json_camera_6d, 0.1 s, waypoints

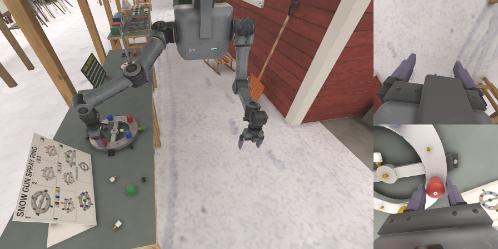R -495 101 1030, 3 73 69, 18 67 -72, 49. L 355 120 999, 3 73 69, -100 8 -4, 94. Base. Camera 832, -3 -73 -69
{"right": {"position": [-0.495, 0.101, 1.030], "rotation": [0.984, -0.139, 0.110, 0.175, 0.671, -0.720], "gripper": 0.049}, "left": {"position": [0.355, 0.120, 0.999], "rotation": [0.078, 0.684, -0.726, -0.997, 0.075, -0.036], "gripper": 0.094}, "base": [0.000, 0.000, 0.000]}

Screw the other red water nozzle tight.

{"right": {"position": [-0.496, 0.101, 1.031], "rotation": [0.984, -0.140, 0.112, 0.177, 0.671, -0.720], "gripper": 0.032}, "left": {"position": [0.355, 0.121, 0.999], "rotation": [0.078, 0.683, -0.726, -0.997, 0.075, -0.036], "gripper": 0.094}, "base": [0.000, 0.000, 0.000]}
